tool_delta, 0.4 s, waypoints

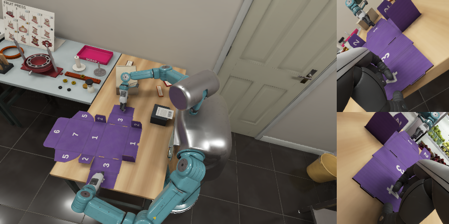R -144 1069 849, -1 99 -14, -8 -14 -99, 15, tips 18 25 108, 17 67 108, 6 43 75. L -191 1071 319, 1 99 13, -9 13 -99, 15, tips 18 -25 108, 17 -67 108, 6 -43 74. Base. Camera 1070, 13 77 62, 99 -16 0

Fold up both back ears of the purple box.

R501520471499500500488t500505497i500501500m500500500 L500481470501500500486t499495497i499500500m500500500 B500500500
